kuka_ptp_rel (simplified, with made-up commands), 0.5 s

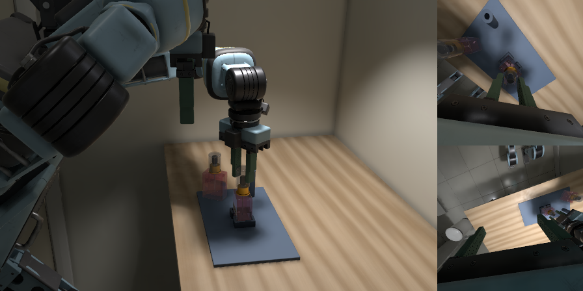R joints 160 44 -86 107 -53 110 -110, 393 -204 1156, 0 0 -100, 0 100 0, 110. L joints 130 13 -92 88 99 -90 -65, 510 7 927, 0 0 -100, 65 -76 0, 31. Torso joints 347. Camera 407 -935 1379, 5 93 -38, 100 -5 0

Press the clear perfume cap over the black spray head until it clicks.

L: PTP_REL {A1 -0.71, A2 0.03, A3 -0.34, A4 0.22, A5 -0.67, A6 0.54, A7 0.14}
L: GRIP(22.9)
